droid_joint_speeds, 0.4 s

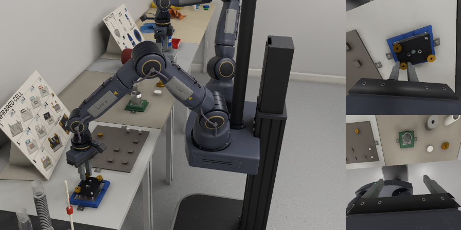R joints -26 -1 -1 105 -18 86 28, 329 -174 314, 0 0 -100, 0 -100 0, 110. L joints 17 37 -11 88 -16 48 -38, 478 414 48, 0 0 -100, 38 93 0, 20. Torso joints 481. Base. Camera -25 1389 900, 17 -85 -50, -98 -20 1

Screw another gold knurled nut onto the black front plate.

[0.00, 0.00, 0.00, 0.00, 0.00, 0.00, 0.00, 0.00, 0.33, -0.01, 0.48, 0.00, -0.37, 0.08, -1.82, 0.91, 0.000, 0.000, 0.000, 0.000]
